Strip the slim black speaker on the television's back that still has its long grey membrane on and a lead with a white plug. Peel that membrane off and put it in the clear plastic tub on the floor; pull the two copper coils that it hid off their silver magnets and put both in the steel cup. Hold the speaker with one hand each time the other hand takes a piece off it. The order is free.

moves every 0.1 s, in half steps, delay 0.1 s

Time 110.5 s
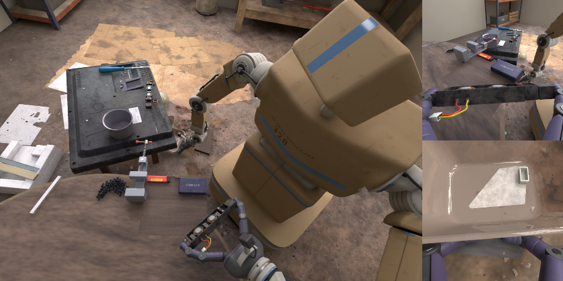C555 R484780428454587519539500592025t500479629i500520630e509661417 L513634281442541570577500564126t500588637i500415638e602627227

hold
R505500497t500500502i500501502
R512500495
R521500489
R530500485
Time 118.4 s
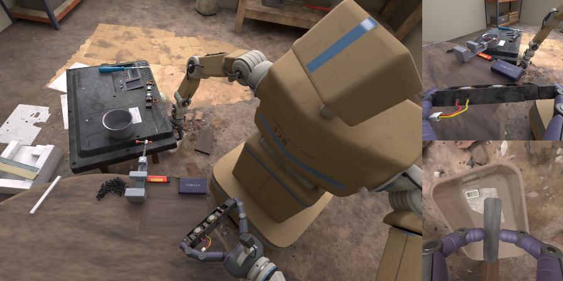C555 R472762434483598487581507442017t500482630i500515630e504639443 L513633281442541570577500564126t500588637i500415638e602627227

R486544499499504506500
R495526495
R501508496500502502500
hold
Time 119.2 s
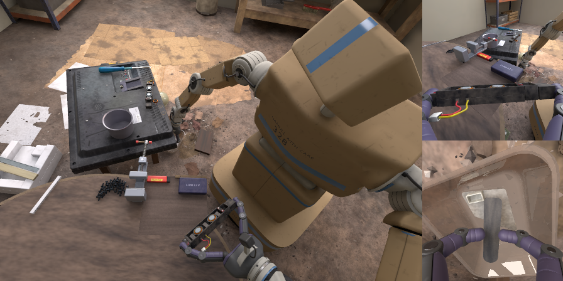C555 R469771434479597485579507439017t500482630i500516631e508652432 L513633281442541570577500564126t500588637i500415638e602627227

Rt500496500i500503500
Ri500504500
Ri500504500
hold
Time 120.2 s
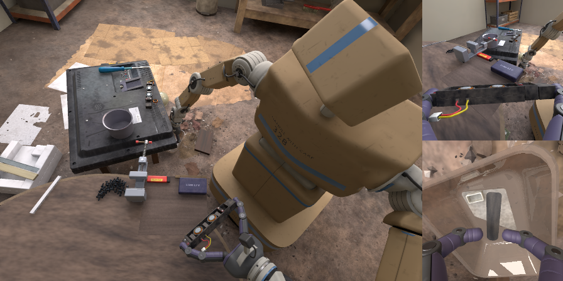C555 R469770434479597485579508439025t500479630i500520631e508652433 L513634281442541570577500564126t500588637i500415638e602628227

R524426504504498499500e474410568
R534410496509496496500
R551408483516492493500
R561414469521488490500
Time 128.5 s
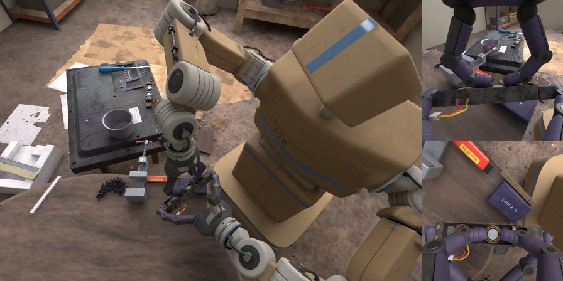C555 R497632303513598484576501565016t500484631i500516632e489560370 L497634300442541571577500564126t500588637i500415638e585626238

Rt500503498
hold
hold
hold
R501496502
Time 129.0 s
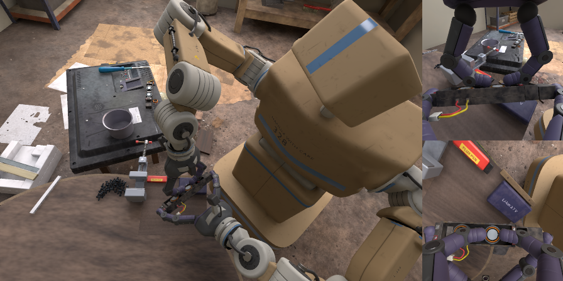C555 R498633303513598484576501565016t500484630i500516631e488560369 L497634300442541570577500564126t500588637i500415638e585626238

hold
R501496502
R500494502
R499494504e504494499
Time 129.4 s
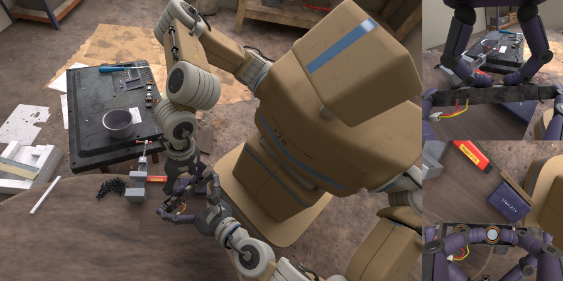C555 R497632303513598484576501565016t500483630i500516631e489560370 L497633300442540571577500564126t500588637i500415638e585626238

R499494504
R499492504
R499496504
R499498504
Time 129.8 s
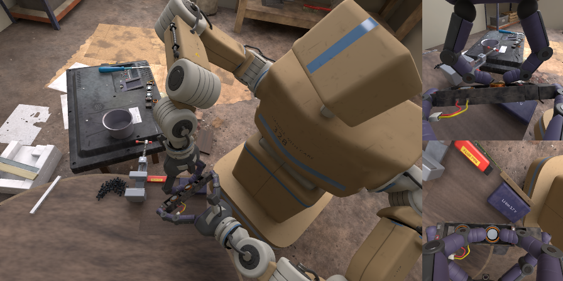C555 R497631303513598484576501565016t500484630i500516631e489559370 L497633300442541570577500564126t500588637i500415638e585626238

hold
hold
hold
Rt500502499i500497499
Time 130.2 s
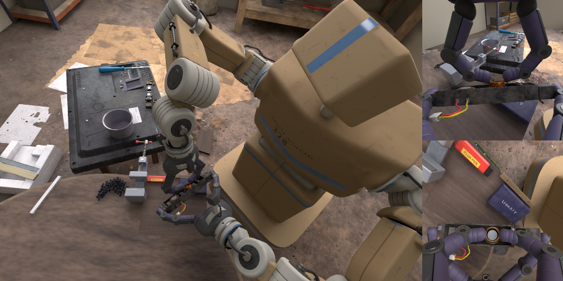C555 R497632304513598484576501565016t500484630i500516631e489559371 L497633300442541570577500564126t500588637i500415638e585626238

Rt500501500i500499500
Rt500498500i500502500
Rt500495500i500505500
hold
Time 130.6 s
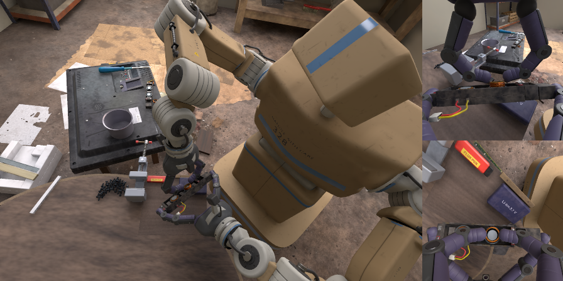C555 R497632304513598484576501565016t500483631i500516631e489559371 L497633300442541570577500564126t500588637i500415638e585626238

hold
hold
hold
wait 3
R504500499
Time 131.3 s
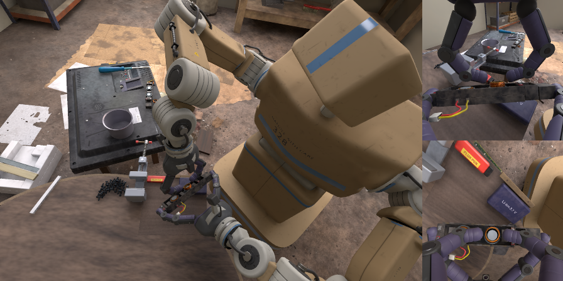C555 R497632304513598484576501565026t500479630i500521631e489559371 L497633300442541570577500564126t500588637i500415638e585626238

R504502499
R504502499
R504502499
hold
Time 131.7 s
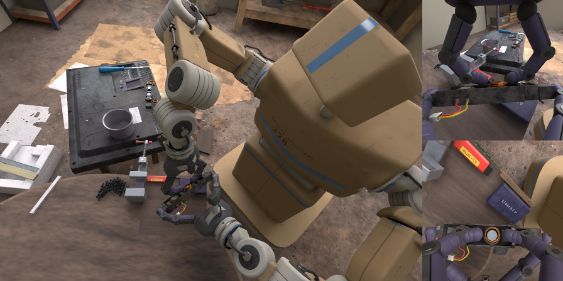C555 R497632303513598484576501565026t500479630i500521631e489559370 L497633300442541570577500564126t500588637i500415638e585626238

hold
hold
R500496502
hold
R500496500
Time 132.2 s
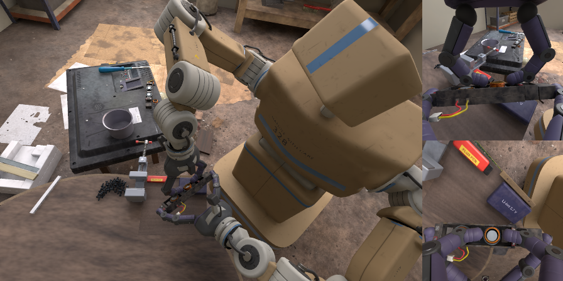C555 R497633303513598484576501565026t500479630i500521631e489559370 L497633300442541570577500564126t500588637i500415638e585626238

hold
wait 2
Rt500507500i500494500
hold
hold
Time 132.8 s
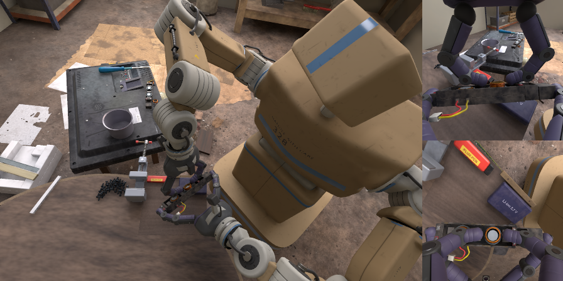C555 R497632303513598484576501565024t500480631i500520631e489559370 L497633300442541570577500564126t500588637i500415638e585626238

Rt500499499i500499499
Rt500500499i500496498
hold
Rt500501499
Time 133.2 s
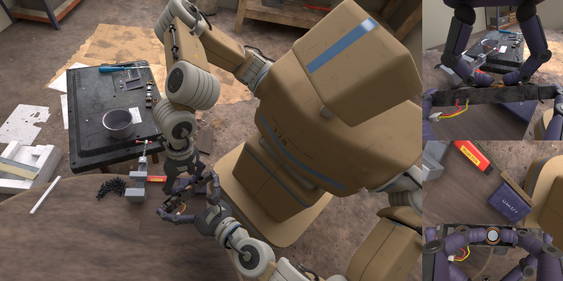C555 R497632303513598484576501565016t500484630i500516631e489559370 L497633300442541570577500564126t500588637i500415638e585626238

Rt500502499
hold
hold
R501496502
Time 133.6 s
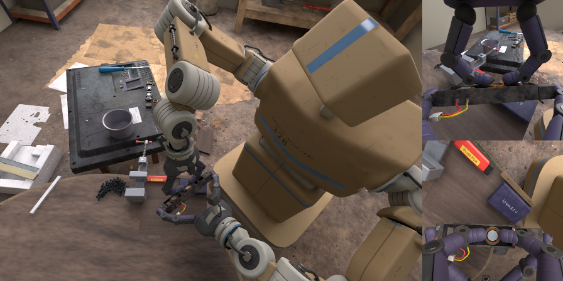C555 R497632303513598484576501565015t500484630i500516631e489559370 L497633300442541570577500564126t500588637i500415638e585626238

R501494502
R499494504
R499494504
R499494504
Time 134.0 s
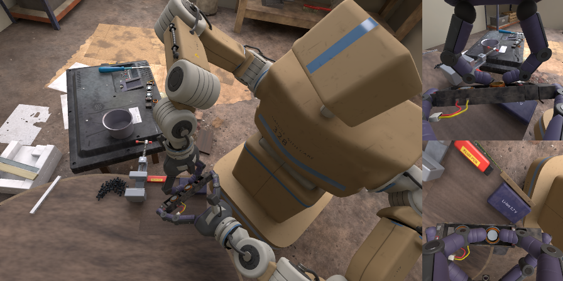C555 R497632303513598484576501565015t500484630i500515631e489559370 L497633300442541570577500564126t500588637i500415638e585626238

hold
R501496502
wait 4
R501500502
hold
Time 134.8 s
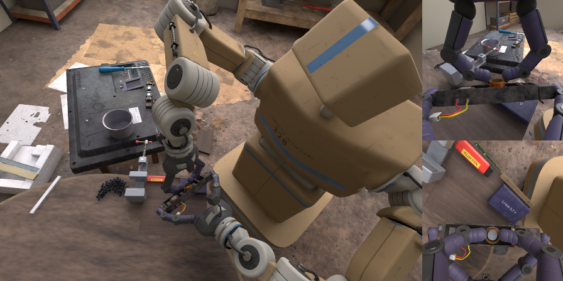C555 R496631304513598484576501565015t500484630i500515631e489559371 L497633300442541570577500564126t500588637i500415638e585626238

hold
Ri500498499
Rt500501500
Rt500504501i500496501
hold
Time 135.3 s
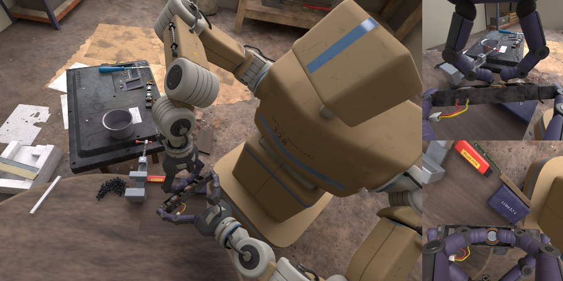C555 R496632304513598484576501565010t500486629i500512629e489559371 L497633300442541570577500564126t500588637i500415638e585626238

Rt500504500
Rt500504500i500496500
Rt500499500i500501500
Rt500490500i500511500
hold
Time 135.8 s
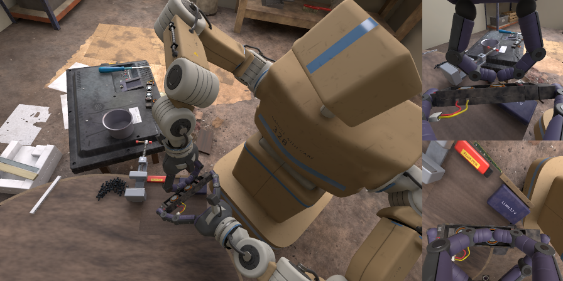C555 R496632304513598484576501565002t500490630i500508630e489559371 L497633300442541570577500564126t500588637i500415638e585626238

hold
Lt500466512i500556510
hold
hold
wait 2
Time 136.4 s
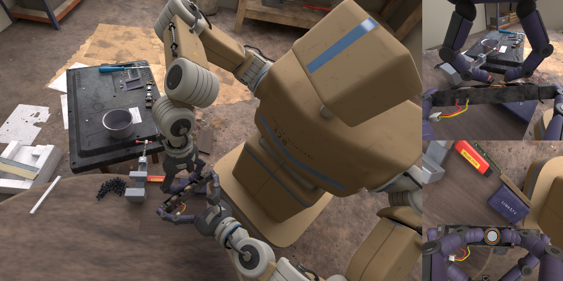C555 R496632304513598484576501565023t500480630i500519630e489559371 L497633300442541570577500564126t500588637i500415638e585626238

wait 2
R502498499
R505498497
R505498497
R505498497
R504498499
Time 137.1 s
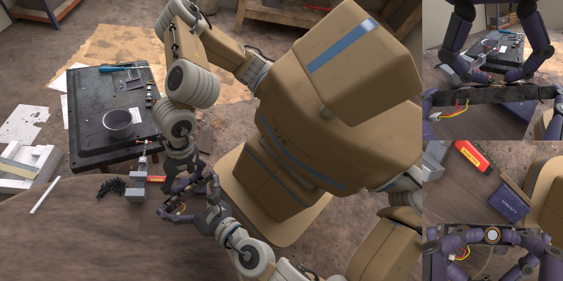C555 R497632303513598484576501565023t500480630i500519630e489559370 L497633300442541570577500564126t500588637i500415638e585626238

hold
hold
R502498500t500501500i500498500
R504500499t500503499i500497499
Rt500501500i500499500
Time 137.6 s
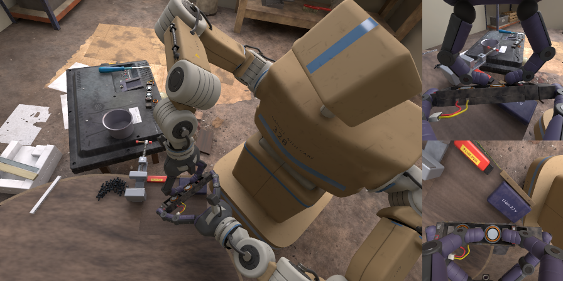C555 R497632303513598484576501565022t500481630i500519630e489559370 L497633300442541570577500564126t500588637i500415638e585626238

R502500500t500503499i500496498
Rt500500501i500500501
R502498500
hold
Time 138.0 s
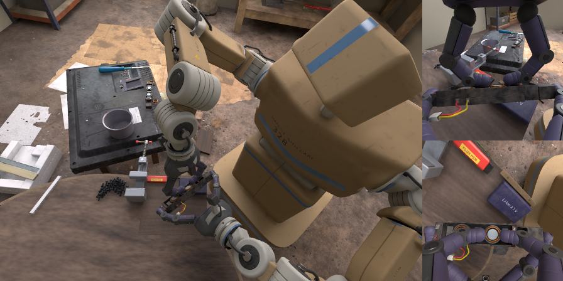C555 R497632302513598484576501565017t500483630i500517630e489559370 L497633300442541570577500564126t500588637i500415638e585626238

Rt500499500
Rt500505500i500495500
hold
Ri500495500
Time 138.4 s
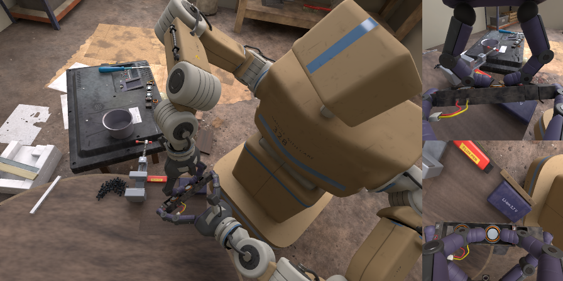C555 R498632302513598484576501565015t500484630i500516631e489559370 L497633300442541570577500564126t500588637i500415638e585626238

Rt500500499i500498499
Rt500502498i500495497
hold
Rt500503498
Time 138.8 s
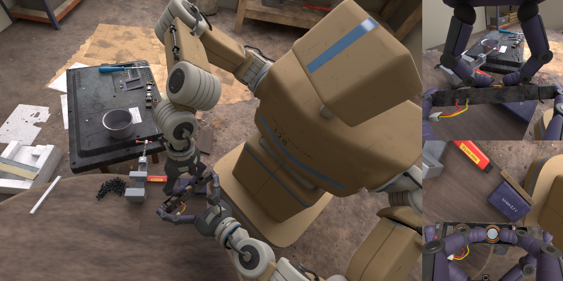C555 R498632302513598484576501565015t500484631i500515631e489559370 L497633300442541570577500564126t500588637i500415638e585626238

hold
Ri500495498
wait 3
R501496502
R499494504
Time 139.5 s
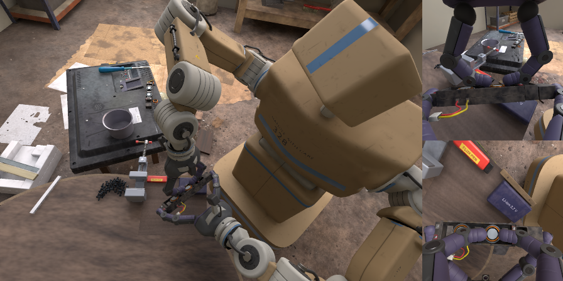C555 R498632302513598484576501565015t500484630i500515631e489559370 L497633300442541570577500564126t500588637i500415638e585626238

R499494504
R499494504
R499494504
hold
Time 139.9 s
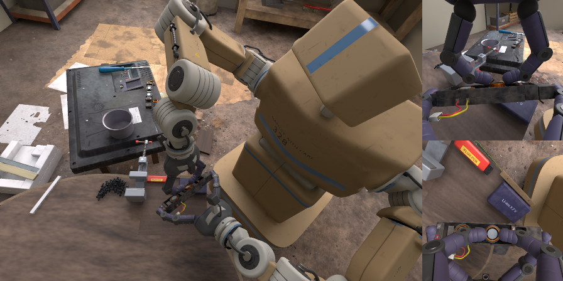C555 R497632303513598484576501565015t500484630i500515631e489559370 L497633300442541570577500564126t500588637i500415638e585626238

hold
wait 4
R500496502
R497492505
R493482513
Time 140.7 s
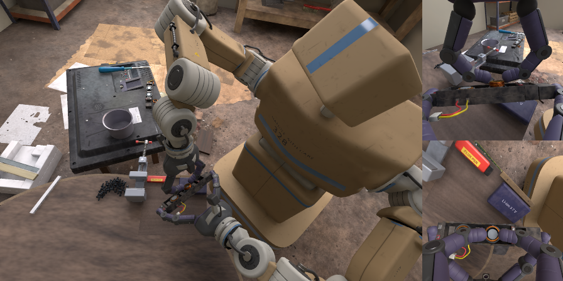C555 R497631303513598484576501565015t500484630i500515631e489559370 L497633300442541570577500564126t500588637i500415638e585626238

R485472521
R465468535498500501500
R445472551496502501500
R430482560492502498500
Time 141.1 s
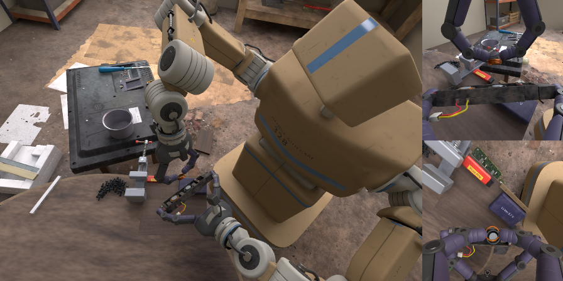C555 R491626309513598482576502565015t500484630i500515631e489557376 L497633300442541571577500564126t500588637i500415638e585626238

R421492566492502500500
R421502566493500503500
R421508566495500505500
R423516566498498508500e489512545
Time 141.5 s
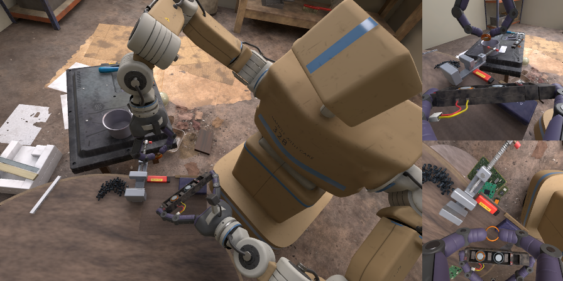C555 R474625323512596476577506564015t500484630i500515631e484559391 L497633300442541570577500564126t500588637i500415638e585626238

R425520567500498510500e493510539
R427522565500498510500e492514533
R427526567502498511500
R428528569502498511500
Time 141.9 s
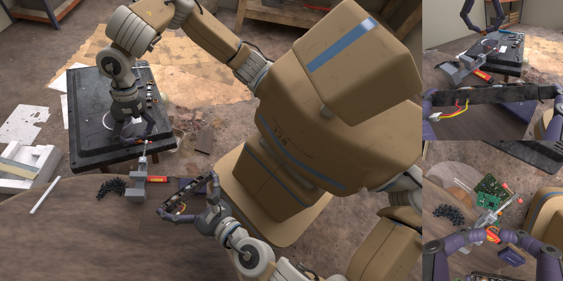C555 R457631338507597475575511565015t500484630i500515631e482562401 L497634300442541570577500564126t500588637i500415638e585626238

R434530569502498509500
R437534574504498509500
R441536575504500507500
R445538575505500505500
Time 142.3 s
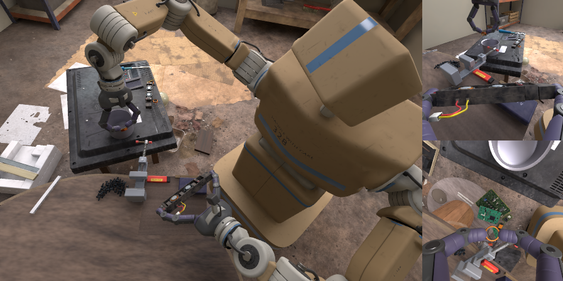C555 R443638354502597477573514567015t500484630i500515631e480566408 L497633300442541570577500564126t500588637i500415638e585626238

R449542578507500504500
R453542579507502504500
R455544578507502504500e485540505
R464546566
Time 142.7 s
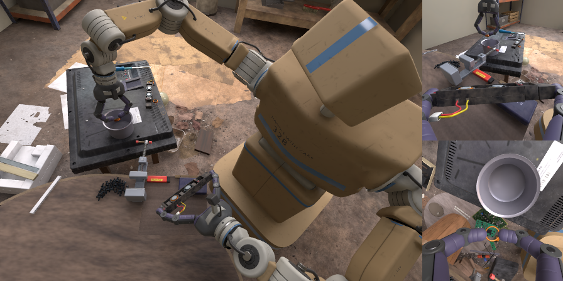C555 R431648371500598481573513567015t500484630i500515631e479571412 L497633300442541570577500564126t500588637i500415638e585626238

R474550551506502501500
R486544525
R498538508
R502522500
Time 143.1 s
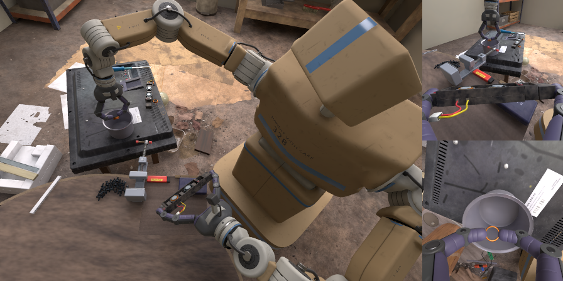C555 R426659380500599484574511567015t500484630i500515631e476579413 L497633300442541570577500564126t500588637i500415638e585626238

hold
hold
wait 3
R504494499
hold
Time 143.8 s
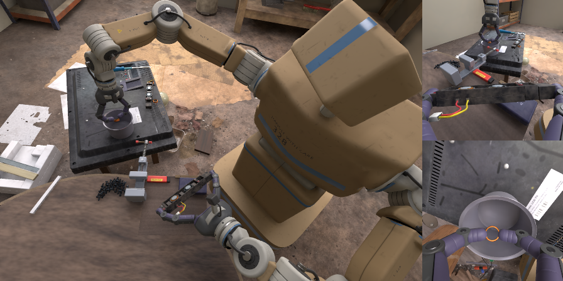C555 R426661380499599484574511567015t500484630i500515631e476580414 L497633300442541570577500564126t500588637i500415638e585626238

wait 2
Rt500502499i500497498
Rt500500499i500499500
Rt500498500i500502500
Rt500495500i500505500
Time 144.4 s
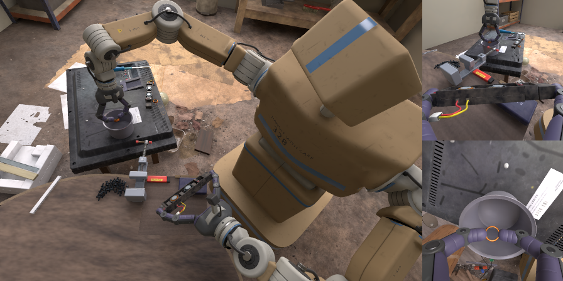C555 R426661380499599484574511567015t500484630i500515631e476580414 L497633300442541570577500564126t500588637i500415638e585626238

hold
Rt500497500
hold
hold
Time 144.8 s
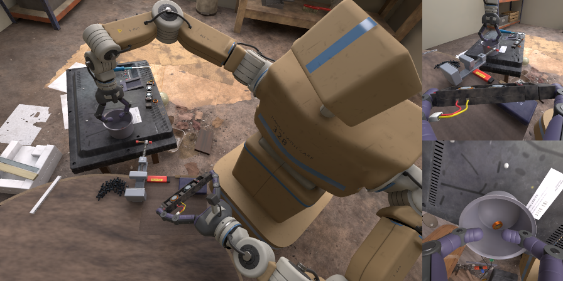C555 R426661380499599484574511567024t500479630i500520631e476580414 L497633300442541570577500564126t500588637i500415638e585626238

hold
hold
R502482499
R502460499
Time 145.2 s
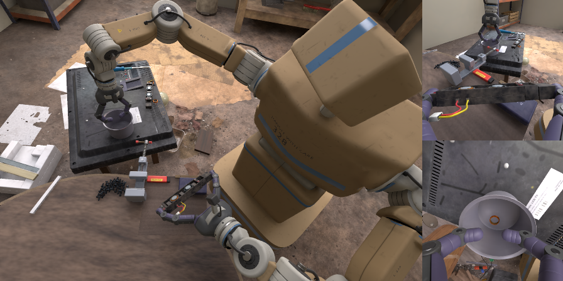C555 R426661380499599484574511567024t500479630i500520631e476580414 L497634300442541570577500564126t500588637i500415638e585626238

R515444481498498501500
R532440452496498499500
R545440430494500499500
R551444422494500499500
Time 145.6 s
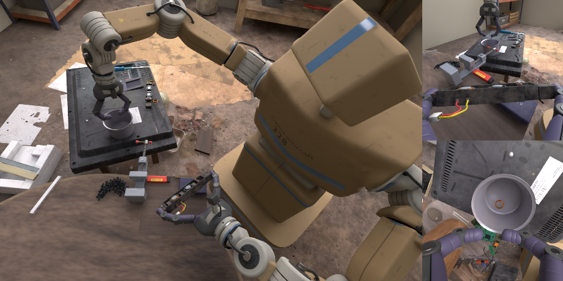C555 R430649373499598482573513567024t500479630i500520631e477576414 L497633300442541570577500564126t500588637i500415638e585626238

R554448420495498497500
R559448415495498495500
R562452418495500495500
R568454421495500495500e508472467
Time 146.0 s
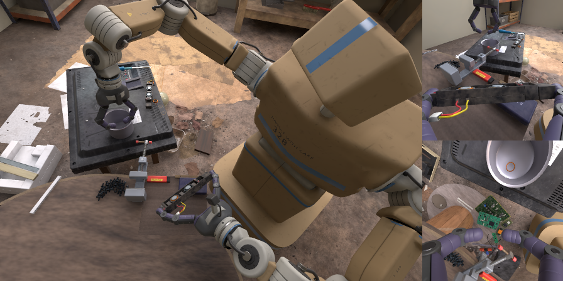C555 R441639355501598478573514567024t500479630i500520631e479570410 L497634300442541570577500564126t500588637i500415638e585626238

R571460426496502493500e510470465
R577462428496502491500
R578466430498502489500e511476455
R580466430499504487500e514472450
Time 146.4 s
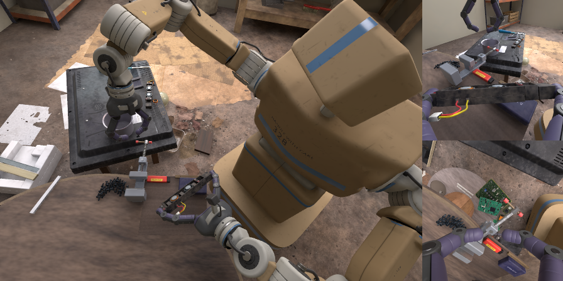C555 R457631338505597476575512565024t500479630i500520631e480564403 L497634300442541570577500564126t500588637i500415638e585626238

R579470428501504488500
R578474422500502490500
R571484416504500493500
R562492412505500495500
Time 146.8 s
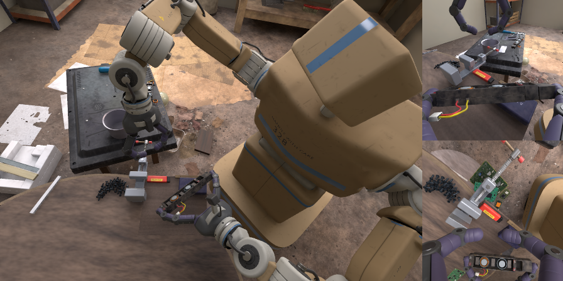C555 R473625322512597477577506564024t500479630i500520631e483559392 L497634300442541570577500564126t500588637i500415638e585626238

R559498407506498499500
R552504411508498500500
R539510429
R530518452502498500500
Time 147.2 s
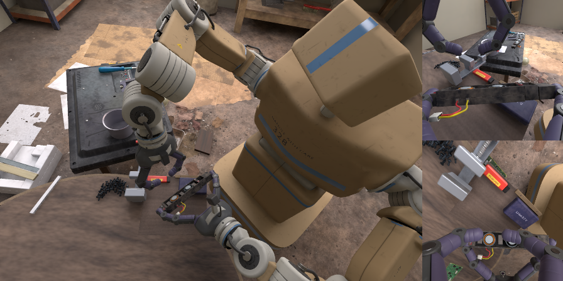C555 R484626302513598484576500565024t500479630i500520631e490558370 L497633300442541571577500564126t500588637i500415638e585626238

R523520473
R518522484
R512516491
hold
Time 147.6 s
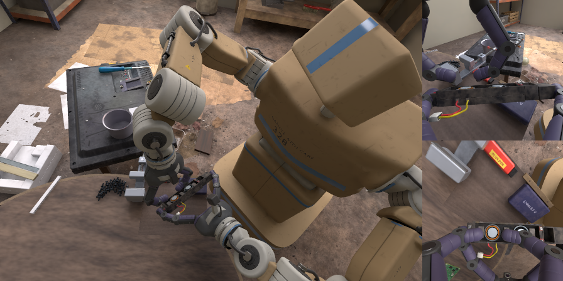C555 R488631296513598484576500565024t500479630i500520631e493560362 L497633300442541570577500564126t500588637i500415638e585626238

hold
hold
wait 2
R499500504
hold
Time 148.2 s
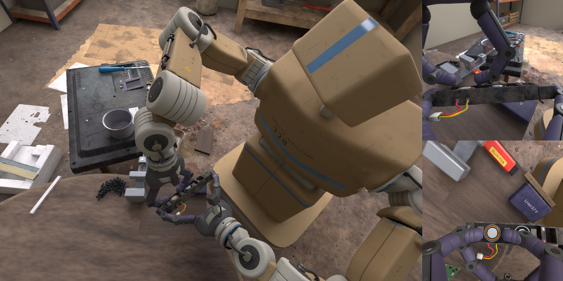C555 R489631296513598484576500565024t500479630i500520631e492561361 L497633300442541570577500564126t500588637i500415638e585626238

hold
hold
R504498501t500502500i500498500
R504500499
R504502499t500502500
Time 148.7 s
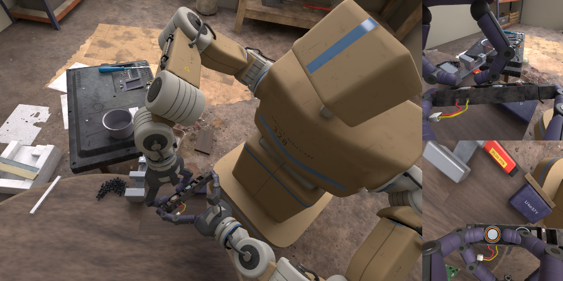C555 R488632296513598484576501565024t500479630i500520631e492561362 L497633300442541570577500564126t500588637i500415638e585626238

R504502501
R504500501
hold
R502498500
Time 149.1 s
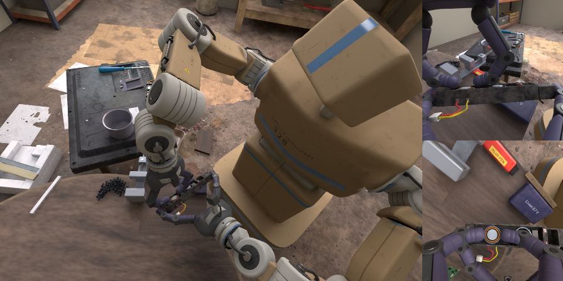C555 R489632295513598484576501565020t500481630i500518631e492562361 L497633300442541570577500564126t500588637i500415638e585626238

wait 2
Rt500499500i500499500
R504500501t500501499i500496498
Rt500499500i500499500
Rt500502499i500496498
Rt500501501i500501501
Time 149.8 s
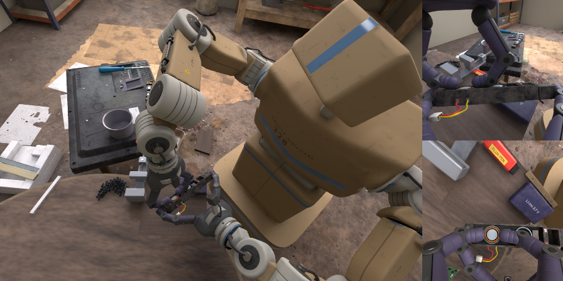C555 R489633295513598484576500565018t500481630i500516630e492562361 L497633300442541570577500564126t500588637i500415638e585626238

hold
hold
hold
Rt500505500i500496500
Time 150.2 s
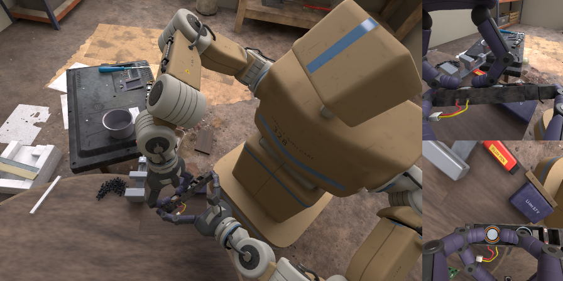C555 R489633295513598484576501565017t500483630i500516630e492562361 L497634300442541570577500564126t500588637i500415638e585626238

Ri500495500
Rt500500499i500498500
Rt500501498i500496498
Rt500502497i500495496
